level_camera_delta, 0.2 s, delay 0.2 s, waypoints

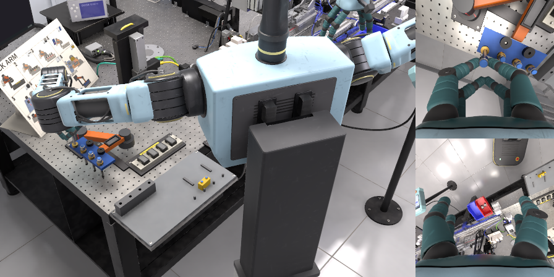R 396 683 1221, 0 100 0, -95 0 -30, 112, tips 19 -66 131, 19 66 131, -19 66 131, -19 -66 131. L -458 1009 1157, -3 100 2, 93 4 -36, 9, tips 19 11 131, 19 -14 131, -19 -5 128, -19 5 128. Base. Camera 1180, 0 67 75, 100 0 0

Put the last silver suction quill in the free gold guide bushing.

R500500500 L501547500500500500491t500480490i499533480m500522486r500478486 B500500500
